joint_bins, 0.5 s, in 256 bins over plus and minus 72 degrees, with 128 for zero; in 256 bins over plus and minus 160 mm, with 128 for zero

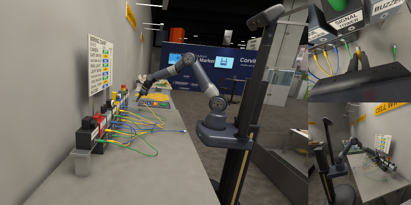R joints 25 46 70 16 39 -32, 650 -228 141, 48 -3 -88, -4 -100 1, 12. Torso joints 530. Base. Camera 505 1039 474, 0 -97 -26, -100 -2 9

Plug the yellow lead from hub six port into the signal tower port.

126 135 114 126 135 131 1 128 128 128 128
